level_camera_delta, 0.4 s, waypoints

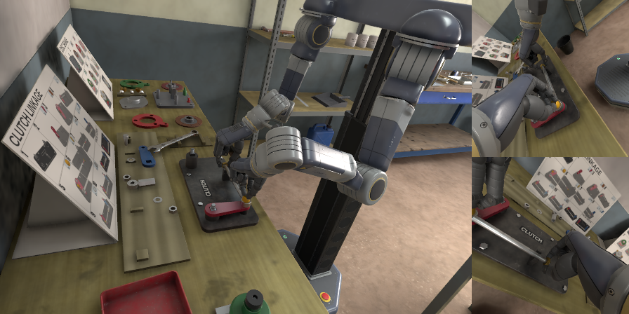R 34 483 755, -11 99 -5, -93 -12 -34, 6, tips 15 29 125, 16 57 125, 7 44 68, -10 40 60, -21 39 54. L 102 457 587, -1 100 2, 35 2 -94, 0, tips 15 -41 123, 24 -55 126, 6 -53 122, -10 -41 60, -22 -41 54. Base. Camera 527, 8 51 85, 99 -15 0

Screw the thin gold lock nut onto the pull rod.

R498501499512500466494t502521493i503483493m500500496r500501497l500501498 L499508499501500499501t502497500i499505498m500498502r500500500l500500499 B499500500
